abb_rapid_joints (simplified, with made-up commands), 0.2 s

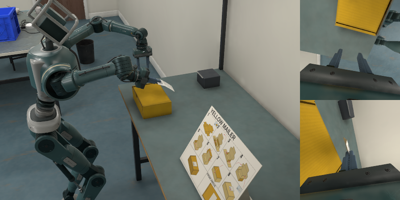R joints 109 22 -126 113 -154 77 30, 573 -98 168, 92 -9 -38, 38 -4 92, 0. L joints 107 23 -109 73 -71 83 -45, 551 126 169, 0 -1 -100, -100 2 0, 47. Torso joints 369. Base. Camera 36 -1786 1090, 24 83 -51, 95 -30 -4
T_ROB_R: MoveAbsJ [108.9,21.6,-126.0,112.6,-154.2,77.3,30.3], v10, fine, tool0;
T_ROB_R: g_MoveTo 0.0;
T_ROB_L: MoveAbsJ [107.1,23.0,-108.8,73.2,-71.0,82.9,-44.9], v10, fine, tool0;
T_ROB_L: g_MoveTo 46.9;
Set_torso [369.2];
Set_base [0.0,0.0,0.0];

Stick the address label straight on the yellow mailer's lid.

T_ROB_R: MoveAbsJ [108.0,18.8,-125.4,120.4,-155.5,84.5,34.0], v300, fine, tool0;
T_ROB_L: MoveAbsJ [107.0,23.1,-108.9,73.3,-71.1,82.7,-44.8], v10, fine, tool0;
Set_torso [370.5];
Set_base [0.1,0.1,0.0];
